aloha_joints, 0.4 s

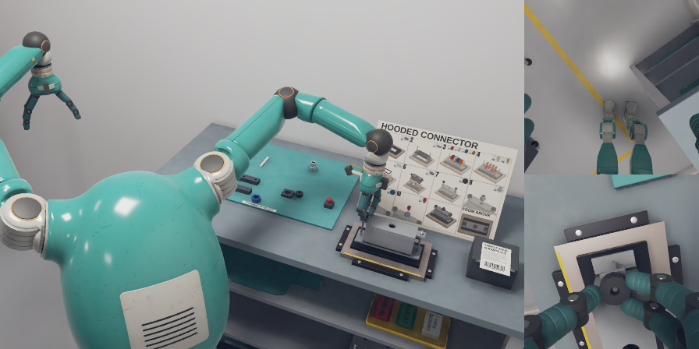R joints 120 84 88 101 72 85 80, -80 -638 122, 1 0 -100, 49 -87 0, 16, tips 0 -16 145, 12 19 146, -12 15 146. L joints 129 45 -75 64 -72 108 -40, 552 98 274, 0 0 -100, 0 -100 0, 126, tips 0 75 145, 12 -74 147, -12 -74 147. Torso joints 435. Base. Camera -999 208 1031, 73 -40 -55, -46 -89 4
[2.249, 0.789, -1.306, 1.114, -1.248, 1.881, -0.691, 1.00, 0.000, 0.075, 0.145, 0.012, -0.074, 0.147, -0.012, -0.074, 0.147, 2.099, 1.473, 1.544, 1.768, 1.249, 1.490, 1.394, 0.13, 0.000, -0.016, 0.145, 0.012, 0.019, 0.146, -0.012, 0.015, 0.146, 0.435, 0.000, 0.000, 0.000]

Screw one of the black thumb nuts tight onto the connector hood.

[2.249, 0.789, -1.306, 1.113, -1.248, 1.881, -0.692, 1.00, 0.000, 0.075, 0.145, 0.012, -0.074, 0.147, -0.012, -0.074, 0.147, 2.020, 1.463, 1.581, 1.779, 1.271, 1.529, 2.189, 0.01, 0.000, 0.006, 0.133, 0.012, -0.001, 0.138, -0.012, -0.002, 0.139, 0.435, 0.000, 0.000, 0.000]
